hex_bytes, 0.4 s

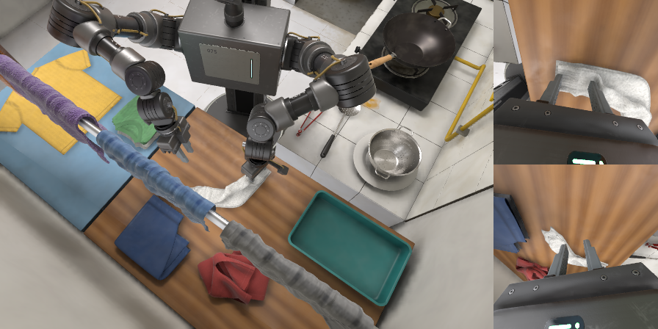R -201 869 391, 24 94 -25, 29 18 94, 30. L 28 950 357, 0 100 0, -68 0 -73, 50. Base. Camera 1751, -1 93 38, 100 1 0

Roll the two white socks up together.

800800800800800800BA58057FF83D8008008008BD800800800
